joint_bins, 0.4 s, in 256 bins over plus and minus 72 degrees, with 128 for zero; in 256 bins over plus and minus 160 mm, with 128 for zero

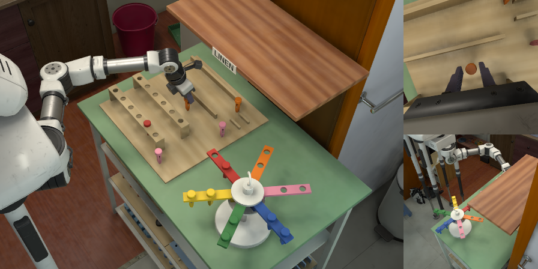R joints -65 88 88 97 101 77 148, 817 157 81, 31 0 -95, 0 -100 0, 38. Torso joints 631. Camera 84 -879 1411, 39 50 -77, 80 -61 1

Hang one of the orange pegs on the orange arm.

128 128 128 128 128 128 128 0 128
